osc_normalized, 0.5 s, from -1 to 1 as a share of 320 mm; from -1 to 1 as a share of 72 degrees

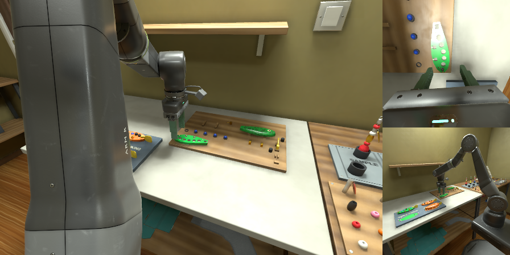R 560 143 68, -1 1 -100, -100 -9 1, 64. Base. Camera 67 -121 421, 78 34 -53, 38 -93 -3

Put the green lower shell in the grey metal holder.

[0.039, -0.054, -0.038, 0.000, 0.000, 0.000, -0.17, 0.000, 0.000, 0.000]
